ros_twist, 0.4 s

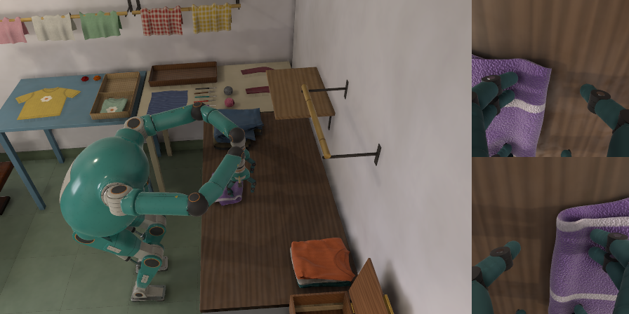R 606 -70 818, 9 0 -100, -100 -2 -9, 80, tips 0 -44 145, 12 53 145, -12 53 145. L 615 57 820, 8 -1 -100, 100 1 8, 75, tips 0 44 145, 12 -45 146, -12 -50 145. Base. Camera 565 -1330 2170, 1 74 -67, 100 -6 -5

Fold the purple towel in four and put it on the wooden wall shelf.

right_twist: {linear: {x: 0.016, y: 0.000, z: 0.003}, angular: {x: -0.01, y: 0.12, z: 0.00}}
right_gripper: {position: 0.070}
right_thumb: {thumb_x: 0.000, thumb_y: 0.000, thumb_z: 0.000}
right_index: {index_x: 0.000, index_y: -0.021, index_z: 0.004}
right_middle: {middle_x: 0.000, middle_y: -0.023, middle_z: 0.002}
left_twist: {linear: {x: 0.015, y: -0.001, z: 0.005}, angular: {x: -0.01, y: 0.12, z: -0.01}}
left_gripper: {position: 0.071}
left_thumb: {thumb_x: 0.000, thumb_y: 0.000, thumb_z: 0.000}
left_index: {index_x: 0.000, index_y: 0.000, index_z: 0.000}
left_middle: {middle_x: 0.000, middle_y: 0.004, middle_z: 0.001}
cmd_vel: {linear: {x: 0.000, y: 0.000}, angular: {z: 0.000}}
